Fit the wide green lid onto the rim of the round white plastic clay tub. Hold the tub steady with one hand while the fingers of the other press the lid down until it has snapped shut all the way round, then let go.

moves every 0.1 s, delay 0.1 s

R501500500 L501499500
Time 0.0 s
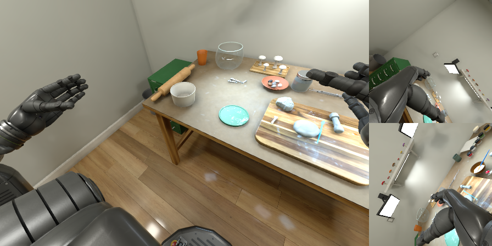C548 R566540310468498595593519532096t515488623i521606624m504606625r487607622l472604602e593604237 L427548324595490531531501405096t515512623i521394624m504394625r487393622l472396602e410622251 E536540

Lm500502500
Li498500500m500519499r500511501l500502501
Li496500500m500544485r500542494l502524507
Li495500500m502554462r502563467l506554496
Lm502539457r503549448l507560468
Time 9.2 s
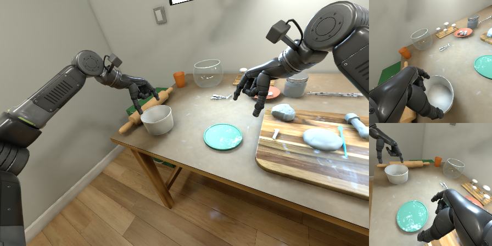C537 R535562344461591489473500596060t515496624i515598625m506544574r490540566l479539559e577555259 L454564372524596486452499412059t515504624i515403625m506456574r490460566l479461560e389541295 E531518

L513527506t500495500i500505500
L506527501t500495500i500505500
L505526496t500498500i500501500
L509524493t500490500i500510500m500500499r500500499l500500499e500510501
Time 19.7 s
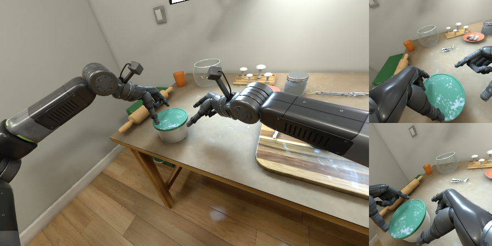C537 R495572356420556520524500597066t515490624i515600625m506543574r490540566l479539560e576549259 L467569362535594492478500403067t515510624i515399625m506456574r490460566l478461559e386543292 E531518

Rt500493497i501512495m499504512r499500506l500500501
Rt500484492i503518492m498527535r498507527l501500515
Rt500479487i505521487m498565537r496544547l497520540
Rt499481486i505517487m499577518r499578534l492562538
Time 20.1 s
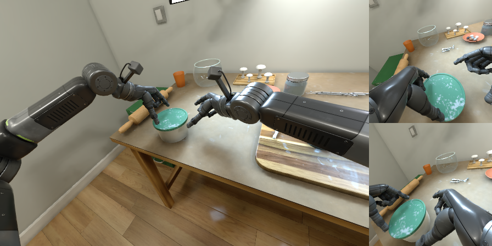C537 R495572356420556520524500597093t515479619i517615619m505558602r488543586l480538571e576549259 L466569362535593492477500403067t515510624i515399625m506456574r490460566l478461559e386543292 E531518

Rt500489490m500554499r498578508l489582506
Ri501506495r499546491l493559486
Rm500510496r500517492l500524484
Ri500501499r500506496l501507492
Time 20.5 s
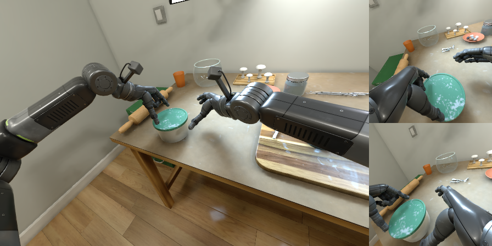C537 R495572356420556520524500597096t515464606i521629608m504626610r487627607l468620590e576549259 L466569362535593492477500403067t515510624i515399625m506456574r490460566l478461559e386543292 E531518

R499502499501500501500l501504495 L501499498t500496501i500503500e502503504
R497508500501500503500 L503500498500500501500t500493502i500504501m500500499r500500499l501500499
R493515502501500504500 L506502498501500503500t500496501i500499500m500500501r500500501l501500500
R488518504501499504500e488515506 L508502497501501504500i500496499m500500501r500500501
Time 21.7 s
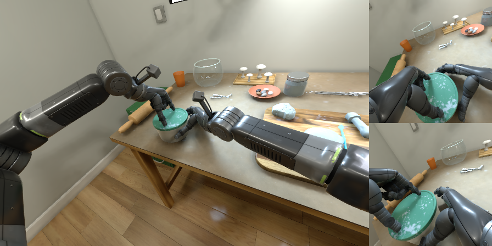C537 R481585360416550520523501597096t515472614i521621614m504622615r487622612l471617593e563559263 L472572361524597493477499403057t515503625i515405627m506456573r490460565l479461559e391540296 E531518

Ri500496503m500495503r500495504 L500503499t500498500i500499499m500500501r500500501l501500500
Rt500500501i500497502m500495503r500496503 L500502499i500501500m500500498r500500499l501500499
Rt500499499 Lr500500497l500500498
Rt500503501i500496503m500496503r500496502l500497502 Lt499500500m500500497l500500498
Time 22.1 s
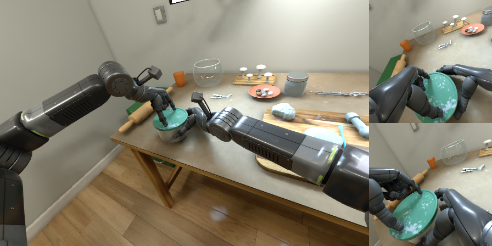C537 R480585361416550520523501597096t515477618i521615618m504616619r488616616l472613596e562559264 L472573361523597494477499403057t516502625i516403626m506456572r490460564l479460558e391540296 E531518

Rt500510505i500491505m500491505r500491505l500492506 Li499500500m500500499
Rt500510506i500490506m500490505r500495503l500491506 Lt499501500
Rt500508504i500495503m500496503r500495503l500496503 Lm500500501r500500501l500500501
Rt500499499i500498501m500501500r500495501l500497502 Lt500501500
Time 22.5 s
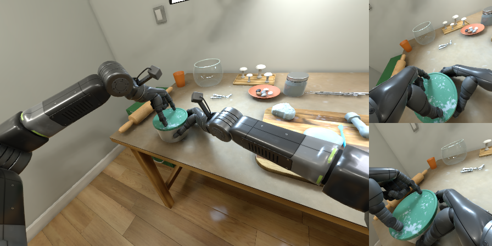C537 R480585361416550520523501597096t515484621i521607624m504606625r488610620l472605602e562559264 L472572361523597494477499403057t515502625i515403626m506456571r490460563l479461557e391540296 E531518

Rt500504500m500501499r500494501 Li500499500m500500501
Rt500504501 Lt500499500i500501500
Rt500505502m500499500l500498501
Lt500498500i500503500m500500499r500499499l500500499
Rt501504501 Li500502500m500500498r500499498
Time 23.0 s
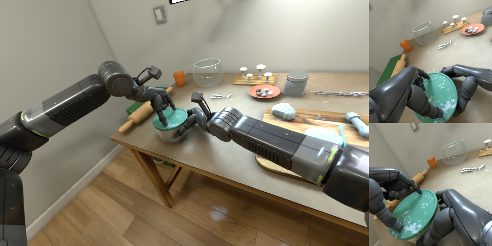C537 R480585361416550520523501597096t515485621i521607624m504607624r488604621l472602604e562559264 L472572361523597494477499403058t515502625i515403626m506456572r490460564l478461557e391540296 E531518

Lt500499500i500501500
L500502498
Ri500497501 L500505498t500501500i500501500m500500501r500500501
L500508499m500500502l501500501
Rt501502501 L500510498r500500502
L500513498
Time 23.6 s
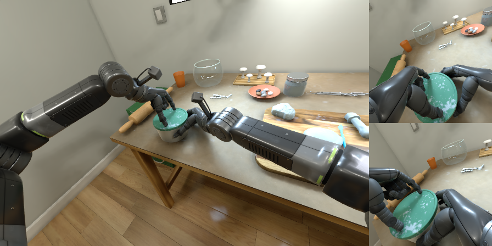C537 R480585361416550520523501597096t515486622i521607623m504607624r488604621l472601604e562559264 L473573362524597494477500403058t515503624i515403625m506457571r490459563l479461557e391540297 E531518

L500516498m500500501l500500501
L500517498
L500519498i500499500
Lr500501501
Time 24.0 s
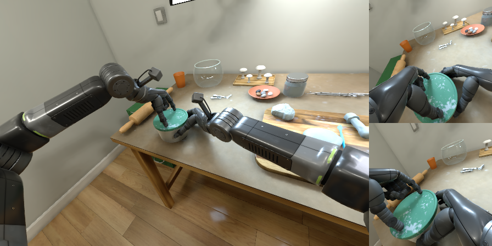C537 R481585361416550520523501597096t515486622i521607623m504607624r488604621l472601604e562560264 L473573362524597494477500403058t515503624i515403625m506457572r490459564l479461558e391541297 E531518

Rt500501500i500498501r500499500 L500520498
Lm500500501
Rt500499500
Rt501501500i500496501
R501498500i500497501 L499518497t500500501
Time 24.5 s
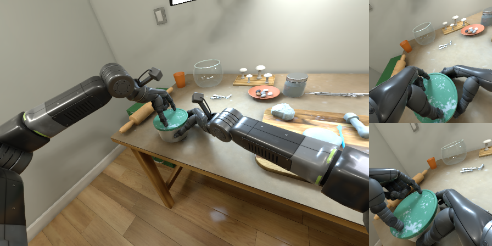C537 R481585361416550520524501597096t515486622i521608623m504607624r488603621l472601604e562560265 L473573363524597494476500403058t515504624i515404625m506457573r491460565l479461558e391541298 E531518

R508496498t500501500i500499500 L499509497t500502500i501496500l500500501
R517492496t500499500i500501500m500501500r500501500e516492496 L500497497t499506499i500493499m500500501r500500501
R526484494500500499500t500498499i500503499m500502499r500502500l500502499 L499481494t499509498i500491498
R528477491500500497500t500493496i500508495m500508496r500512496l500508495 L497464490t500507498i500493498
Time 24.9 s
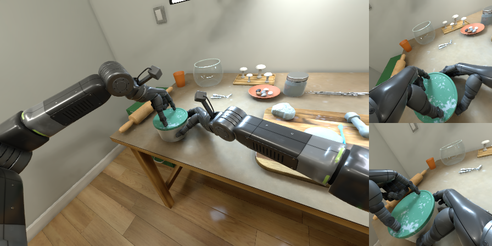C537 R484584360416550520524501597096t515486622i521607623m504607624r488603621l472601604e565558263 L472573361523597493477498403062t515505625i515401625m506457573r491460565l479461559e391540297 E531518

R527471489500500495500t500489494i500508494m500512493r500514493l500512491 L494457480i500497499
R524469490499500493500t500485491i500515489m500517489r500515491l499514488 L491461474
R520472493498500493500t500485488i500516486m500515488r500514490l498514487 L490470474t500501500
R516478495498499495500t499491492 L491477479
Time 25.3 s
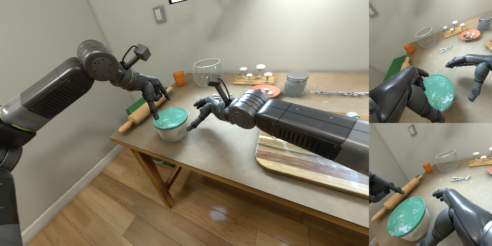C537 R495574357419556520524500597096t515474616i521618617m504620617r488618615l472614595e575550259 L470558355523597493477499403072t515512623i515394624m506457574r491460566l479461559e389537294 E531518

R512484496499499496500t500496496m500505496r500509493l498506493e503488497 L494483484
R509487497499500497500t500498498 L496487488
R505492497r500503497 L498492492
Rl500501499
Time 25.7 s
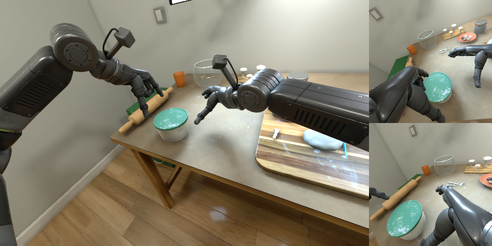C537 R500567356423561518523500597096t515464607i521630607m504630608r488630605l469624584e577544258 L467551348523597493477499403072t515513623i515394624m506457574r491460566l479461559e387536291 E531518

hold
hold
R500500499
hold
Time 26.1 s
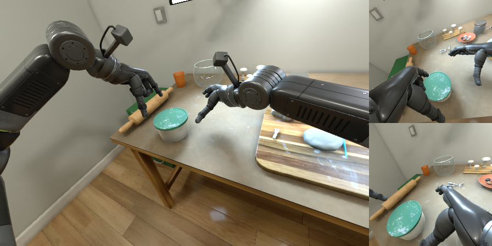C537 R501566356423562518524501597096t515464606i521630607m504631608r488631604l469625583e577544258 L467550347523597493477498403072t515513623i515394624m506457574r491460566l479461559e387536291 E531518

hold
hold
hold
hold
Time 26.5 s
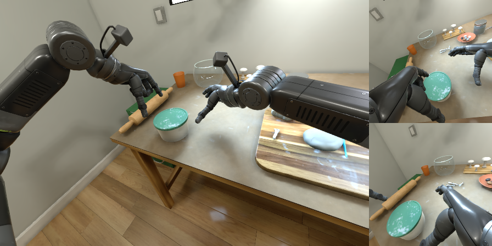C537 R501567356423562518524501597096t515464606i521630607m504631608r488631604l469625583e577544258 L467550347523597493477498403072t515513623i515394624m506457574r491460566l479461559e387536291 E531518

hold
hold
hold
hold
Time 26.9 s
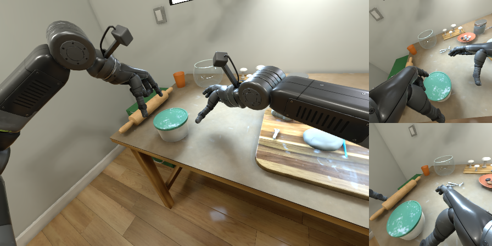C537 R501567356423562518524501597096t515464606i521630607m504631608r488631604l469625583e577544258 L467550347523597493477498403072t515513623i515394624m506457574r491460566l479461559e387536291 E531518

done
